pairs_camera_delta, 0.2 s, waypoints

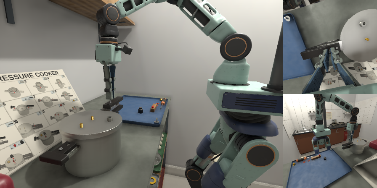R -122 0 581, -2 97 23, -23 22 -95, 8. Base. Camera 1124, 2 -97 -23

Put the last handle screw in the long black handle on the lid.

position x=+0 y=+6 z=+1 grip=-2
